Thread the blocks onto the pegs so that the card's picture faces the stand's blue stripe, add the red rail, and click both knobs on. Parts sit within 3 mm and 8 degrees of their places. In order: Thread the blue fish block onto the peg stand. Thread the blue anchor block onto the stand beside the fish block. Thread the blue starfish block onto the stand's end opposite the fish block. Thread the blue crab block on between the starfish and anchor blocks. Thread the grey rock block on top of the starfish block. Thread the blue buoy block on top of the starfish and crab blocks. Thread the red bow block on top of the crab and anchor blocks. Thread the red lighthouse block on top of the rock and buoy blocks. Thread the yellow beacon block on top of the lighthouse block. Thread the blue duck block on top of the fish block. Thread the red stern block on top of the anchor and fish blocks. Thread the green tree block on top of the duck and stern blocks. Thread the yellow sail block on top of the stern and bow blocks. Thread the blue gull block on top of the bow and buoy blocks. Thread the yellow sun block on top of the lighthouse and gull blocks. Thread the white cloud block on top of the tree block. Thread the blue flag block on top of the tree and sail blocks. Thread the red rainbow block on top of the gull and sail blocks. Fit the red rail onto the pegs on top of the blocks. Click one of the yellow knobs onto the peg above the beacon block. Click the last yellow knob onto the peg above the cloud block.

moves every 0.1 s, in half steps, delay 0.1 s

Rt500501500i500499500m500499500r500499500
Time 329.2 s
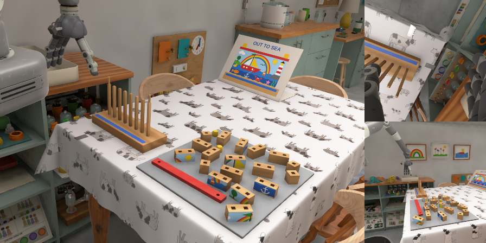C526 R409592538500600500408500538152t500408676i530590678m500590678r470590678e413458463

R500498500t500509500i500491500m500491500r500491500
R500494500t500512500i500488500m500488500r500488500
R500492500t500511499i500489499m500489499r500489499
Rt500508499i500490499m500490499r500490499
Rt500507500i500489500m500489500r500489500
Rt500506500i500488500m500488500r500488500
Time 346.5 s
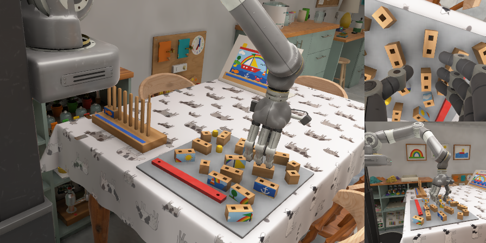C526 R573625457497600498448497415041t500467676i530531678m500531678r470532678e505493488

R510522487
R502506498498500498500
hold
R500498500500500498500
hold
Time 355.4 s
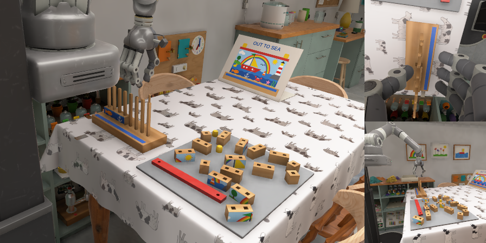C526 R475593518497600498437497422041t500467675i530531678m500531678r470531678e407460489

R598522409498490500500
R601528415498490498500
R602534421500490498500
R605538428500490498500
R606542432500490498500
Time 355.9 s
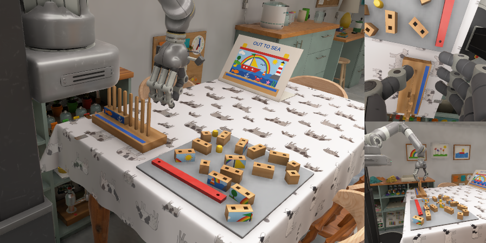C526 R502600494497600498446497416041t500467675i530531678m500531678r470531678e436459497

R606546438500492498500e615546518
R607548442500492498500
R606552446500492498500
R606558450500494498500
R599562455500494498500
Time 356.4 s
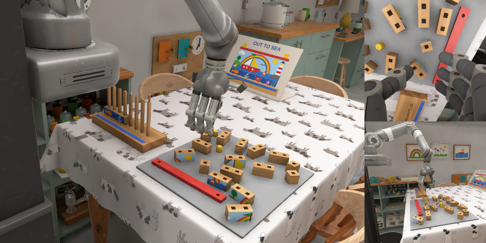C526 R532613477498600498453497412041t500467675i530531678m500531678r470531678e469473500

R588564462500494498500
R560556474
R532544486
R512522498
hold
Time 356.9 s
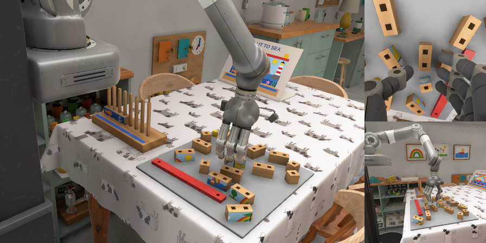C526 R552630468497600497457496410041t500467675i530531678m500531678r470531678e491489497

R500500502
R500500500500500498500
hold
hold
hold
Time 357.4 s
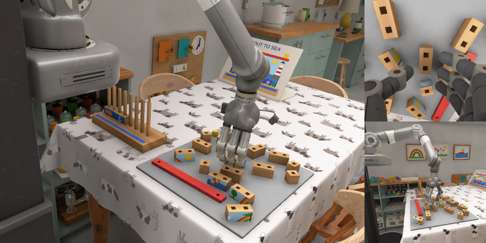C526 R553630468499600498457497410041t500467675i530531678m500531678r470531678e492490497

hold
hold
R498500502
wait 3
R500522500t500501500i500499500
R500544500t500507498i500496499m500497499r500496499
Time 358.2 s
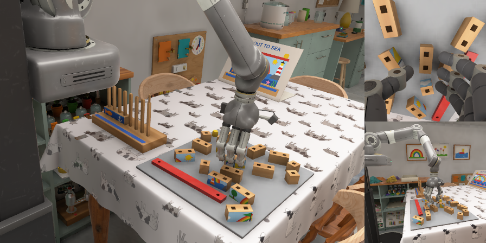C526 R553631468499600498457497410041t500467675i530531678m500531678r470531678e491489497

R502546500t500502500i500499500m500499500r500499500
R502534498t500508498i500495499m500495499r500495499
R498524498t500500501i500499500m500500501r500500501
R500520500t500497502i500501501
R500518500t500495502i500502501
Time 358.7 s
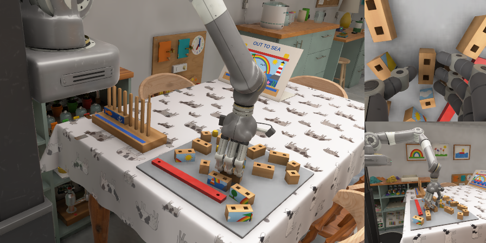C526 R553641468499600498457497410033t500472675i530528677m500529678r470528678e495497497

R500516500t500502501i500497501m500496500r500496500
R500510500t500505500i500495500m500495500r500495500
R500506500i500494500m500495500r500495500
Rt500501500i500499500m500499500r500499500
Rt500507498i500496499m500497499r500497499
